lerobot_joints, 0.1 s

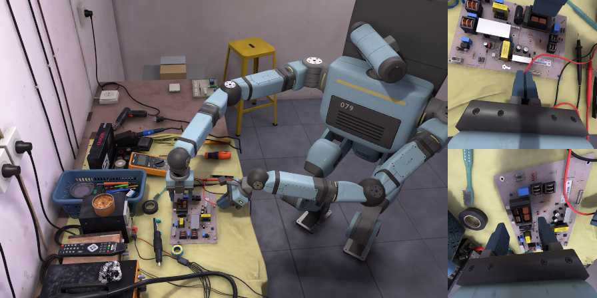R joints 90 26 -100 43 97 -84 -25, 823 -361 73, 0 0 -100, -66 75 0, 54. L joints 65 -12 -64 52 -135 53 10, 737 -238 41, 47 -53 -71, -75 -66 0, 2. Torso joints 94. Camera 1472 334 1065, -61 -47 -63, -63 78 2
{"right_j1.pos": 90.2, "right_j2.pos": 26.3, "right_j3.pos": -99.6, "right_j4.pos": 43.0, "right_j5.pos": 97.2, "right_j6.pos": -83.5, "right_j7.pos": -25.0, "right_grip.pos": 57, "left_j1.pos": 65.2, "left_j2.pos": -12.4, "left_j3.pos": -64.4, "left_j4.pos": 52.1, "left_j5.pos": -135.3, "left_j6.pos": 52.5, "left_j7.pos": 10.0, "left_grip.pos": 2, "t1.pos": 93.7}

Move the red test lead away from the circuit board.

{"right_j1.pos": 90.2, "right_j2.pos": 26.3, "right_j3.pos": -99.6, "right_j4.pos": 43.0, "right_j5.pos": 97.2, "right_j6.pos": -83.5, "right_j7.pos": -25.0, "right_grip.pos": 57, "left_j1.pos": 63.2, "left_j2.pos": -9.1, "left_j3.pos": -65.9, "left_j4.pos": 61.5, "left_j5.pos": -138.3, "left_j6.pos": 55.9, "left_j7.pos": 15.5, "left_grip.pos": 0, "t1.pos": 93.6}
